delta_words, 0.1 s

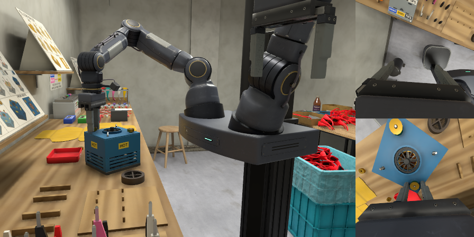R -292 195 914, 0 100 0, -17 0 -99, 31. L 171 -6 435, 0 100 0, -47 0 88, 110. Base. Camera 337, 0 17 99, 100 -2 0

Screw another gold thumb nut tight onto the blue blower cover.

R away 1 tipaway 0 close 21 L right 0 tipaway 0 B500500500
